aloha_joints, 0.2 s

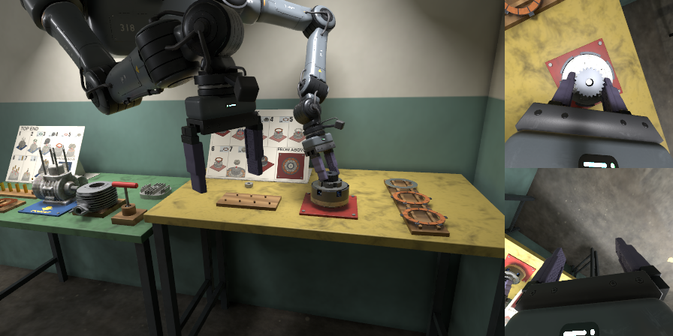R joints 39 -17 -2 67 -34 -109 -144, 603 -46 274, 2 3 -100, 15 -99 -3, 94. L joints 25 84 -83 117 -8 -38 -76, 316 426 107, 42 9 -90, 20 -98 0, 50. Torso joints 590. Base. Camera 1041 -244 431, -84 46 -29, 49 87 -4
[0.430, 1.461, -1.456, 2.042, -0.138, -0.665, -1.321, 0.53, 0.687, -0.289, -0.027, 1.161, -0.593, -1.897, -2.521, 1.00, 0.590, 0.000, 0.000, 0.000]

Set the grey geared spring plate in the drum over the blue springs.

[0.426, 1.457, -1.461, 2.035, -0.121, -0.664, -1.331, 0.36, 0.688, -0.289, -0.028, 1.159, -0.592, -1.895, -2.521, 1.00, 0.591, 0.000, 0.000, 0.000]
